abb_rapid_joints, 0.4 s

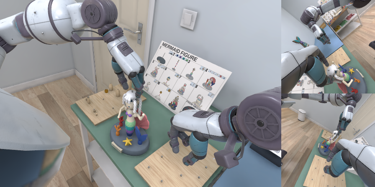R joints 146 56 -91 131 112 -59 -5, 520 -62 222, 0 -2 -100, 19 98 -2, 7, tips 21 38 153, 23 78 155, 8 54 93. L joints 138 71 -78 127 117 -67 -32, 558 189 264, 21 -1 -98, -7 100 -3, 24, tips 22 -27 153, 23 -88 155, 9 -55 79. Torso joints 293. Camera 239 -167 609, 57 56 -60, 74 -67 8
T_ROB_R: MoveAbsJ [145.7,56.5,-91.2,130.8,111.5,-58.9,-4.8], vmax, fine, tool0;
T_ROB_R: g_MoveTo 7.3;
T_ROB_R: Set_thumb [21.4,38.5,153.2];
T_ROB_R: Set_index [23.4,77.9,154.6];
T_ROB_R: Set_middle [8.1,54.4,93.3];
T_ROB_L: MoveAbsJ [138.0,71.0,-77.9,127.1,116.6,-66.9,-31.5], vmax, fine, tool0;
T_ROB_L: g_MoveTo 24.1;
T_ROB_L: Set_thumb [21.7,-27.0,152.9];
T_ROB_L: Set_index [22.6,-87.5,154.8];
T_ROB_L: Set_middle [9.0,-55.4,78.9];
Set_torso [293.2];

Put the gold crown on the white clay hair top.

T_ROB_R: MoveAbsJ [145.7,56.4,-91.3,130.7,111.5,-58.8,-4.8], vmax, fine, tool0;
T_ROB_R: g_MoveTo 7.6;
T_ROB_R: Set_thumb [21.5,38.2,153.3];
T_ROB_R: Set_index [23.4,78.6,154.8];
T_ROB_R: Set_middle [8.1,54.3,93.3];
T_ROB_L: MoveAbsJ [140.5,73.1,-77.0,122.4,121.3,-71.9,-36.6], vmax, fine, tool0;
T_ROB_L: g_MoveTo 32.1;
T_ROB_L: Set_thumb [21.7,-22.1,152.9];
T_ROB_L: Set_index [21.6,-93.7,154.8];
T_ROB_L: Set_middle [9.0,-55.3,89.8];
